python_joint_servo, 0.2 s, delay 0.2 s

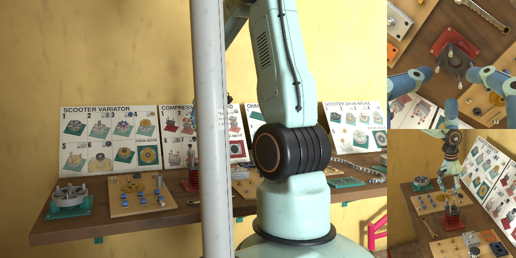R joints 4 3 110 0 58 -94, 398 -27 212, 0 -1 -100, 0 100 -1, 44, tips 0 -33 147, 25 14 147, -25 14 147. Torso joints 254. Base. Camera -444 421 411, 88 -42 -20, -43 -90 1
arm.servo_j([0.065, 0.060, 1.915, 0.003, 1.013, -1.637])
arm.gripper.move(0.044)
arm.move_thumb(0.000, -0.033, 0.147)
arm.move_index(0.025, 0.014, 0.147)
arm.move_middle(-0.025, 0.014, 0.147)
torso.move(0.254)
base.move(0.000, 0.000, 0.000)

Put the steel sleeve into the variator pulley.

arm.servo_j([-0.096, 0.138, 1.865, -0.018, 0.983, -1.466])
arm.gripper.move(0.028)
arm.move_thumb(0.000, -0.024, 0.144)
arm.move_index(0.015, 0.008, 0.143)
arm.move_middle(-0.015, 0.008, 0.143)
